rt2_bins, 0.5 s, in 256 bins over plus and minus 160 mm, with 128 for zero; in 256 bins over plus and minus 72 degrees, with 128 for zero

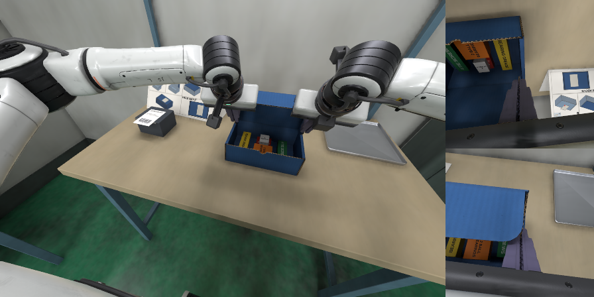R 594 -114 149, 63 -3 -77, -7 -100 -2, 2. L 599 103 148, 64 0 -77, -3 100 -2, 2. Base. Head 15 42. Camera 151 22 420, 72 20 -67, 27 -96 0

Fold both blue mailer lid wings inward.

0 117 128 105 128 101 128 255 117 129 106 128 101 128 255 128 128 128 128 128
